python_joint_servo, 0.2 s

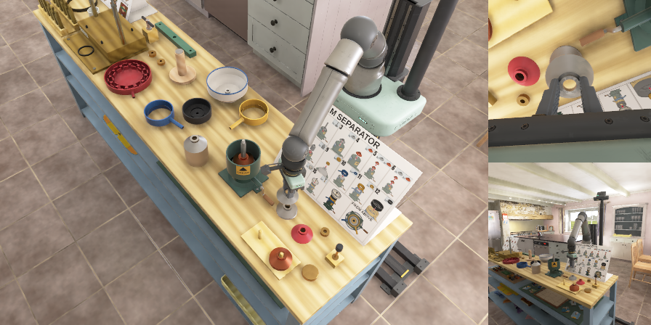R joints -23 44 -7 92 6 45 33, 582 176 923, 0 0 -100, -35 -94 0, 27. Torso joints 578. Base. Camera 1159 660 2049, -38 -47 -80, -78 62 0
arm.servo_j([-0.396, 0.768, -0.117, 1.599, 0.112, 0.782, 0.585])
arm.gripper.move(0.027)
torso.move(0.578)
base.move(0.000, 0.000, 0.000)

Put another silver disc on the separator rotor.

arm.servo_j([-0.368, 0.690, -0.125, 1.594, 0.100, 0.868, 0.559])
arm.gripper.move(0.000)
